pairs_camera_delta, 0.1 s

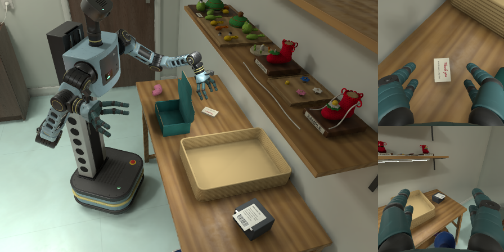R -259 -24 1033, 94 31 -16, -33 60 -73, 112, tips 19 -66 131, 19 66 131, -19 66 131, -19 -66 131. L 117 -192 1699, 40 86 31, -57 50 -65, 94, tips 19 55 131, 19 -55 131, -19 -55 131, -19 55 131. Base. Camera 1070, 7 -76 -64

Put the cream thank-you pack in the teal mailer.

R: position x=+0 y=+0 z=+0 rotation rx=-0.1 ry=+0.0 rz=-0.1 | L: position x=+14 y=+45 z=+21 rotation rx=+2.3 ry=-5.1 rz=+0.1 grip=-1 thumb thumb_x=+0 thumb_y=+0 thumb_z=+0 index index_x=+0 index_y=+0 index_z=+0 middle middle_x=+0 middle_y=+0 middle_z=+0 ring ring_x=+0 ring_y=+0 ring_z=+0 | base forward=+0 left=+0 turn_left=+0.0
